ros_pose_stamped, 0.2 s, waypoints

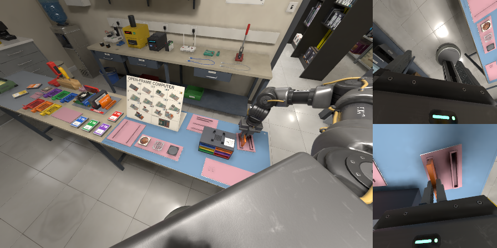R 384 -524 67, 0 0 -100, -55 -83 0, 8. L 478 416 438, 0 0 -100, 0 -100 0, 110. Base. Camera 121 -30 697, 59 -25 -77, -39 -92 0
right_pose: {position: {x: 0.3840, y: -0.5238, z: 0.0674}, orientation: {x: 0.957, y: -0.290, z: 0.001, w: 0.000}}
right_gripper: {position: 0.0084}
left_pose: {position: {x: 0.4781, y: 0.4161, z: 0.4376}, orientation: {x: 1.000, y: 0.000, z: 0.000, w: 0.000}}
left_gripper: {position: 0.1100}
base: {forward: 0.0000, left: 0.0000, turn_left: 0.000}

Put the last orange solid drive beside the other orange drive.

right_pose: {position: {x: 0.3840, y: -0.5238, z: 0.1074}, orientation: {x: 0.958, y: -0.287, z: -0.002, w: 0.000}}
right_gripper: {position: 0.0004}
left_pose: {position: {x: 0.4776, y: 0.4171, z: 0.4367}, orientation: {x: 1.000, y: 0.000, z: 0.000, w: 0.000}}
base: {forward: 0.0002, left: 0.0000, turn_left: 0.001}
